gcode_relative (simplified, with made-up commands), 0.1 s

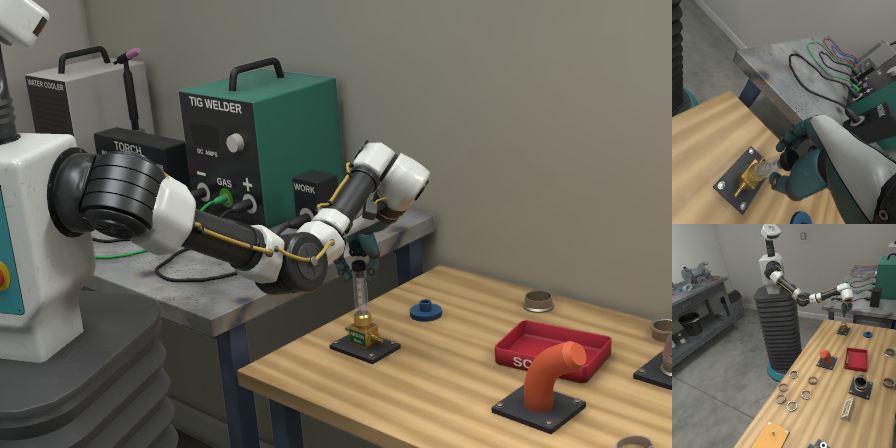R 548 -320 157, 0 0 -100, 19 98 0, 30, tips 15 24 124, 24 69 126, 7 69 125, -10 40 66, -22 39 59. Base. Camera -1147 -958 916, 87 35 -34, 34 -94 -8

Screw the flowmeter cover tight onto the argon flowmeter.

G91 G1 X0.0 Y0.0 Z0.0 A0.2 B0.1 C5.9 S29.5
